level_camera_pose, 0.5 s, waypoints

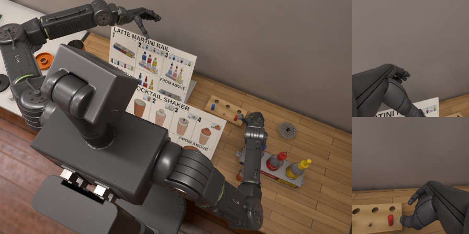R 307 1107 511, -31 84 44, 82 0 57, 15, tips 12 20 105, 12 59 105, 6 36 62, -8 33 55, -18 33 50. L -89 833 768, 70 64 -31, -41 0 -91, 81, tips 13 10 103, 18 -89 104, 3 -90 105, -11 -90 102, -23 -88 86. Base. Camera 1243, 0 91 42, 100 0 0
R577777378469584544582500557015t500500500i500500500m500500500r500500500l500500500 L478708442570564469459500409081t500500500i500500500m500500500r500500500l500500500 B500500500

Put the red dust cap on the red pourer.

R577789378471587541582500558015i500499500m500500499 Ll499500500
